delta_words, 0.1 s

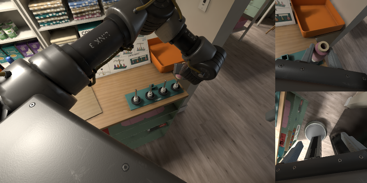R 346 256 91, 0 100 0, 87 0 -49, 110. L 236 466 487, 16 63 76, 98 -5 -17, 39. Base. Head 29 54. Camera 1525, 0 81 58, 100 0 0

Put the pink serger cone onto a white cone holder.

R right 0 tipaway 0 L down 28 tipaway 0 close 10 B500500500
